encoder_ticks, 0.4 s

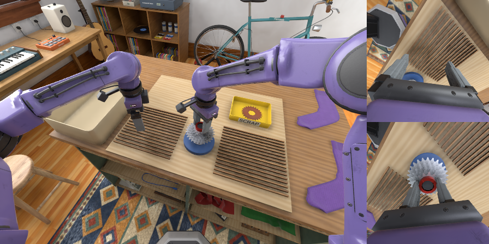R joints 139 -2 27 91 -3 -61 105, 518 -70 947, 0 1 -100, 81 58 0, 42. L joints 97 41 90 95 -46 -116 13, 527 162 985, 0 0 -100, 98 19 0, 94. Torso joints 715. Base. Head 0 50. Camera 127 1 1432, 64 0 -77, 0 -100 0
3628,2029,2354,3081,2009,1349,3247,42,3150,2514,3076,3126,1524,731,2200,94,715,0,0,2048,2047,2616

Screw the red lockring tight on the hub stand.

3658,1962,2296,3079,2124,1361,3514,32,3151,2515,3077,3127,1525,731,2201,94,714,0,0,2048,2047,2616
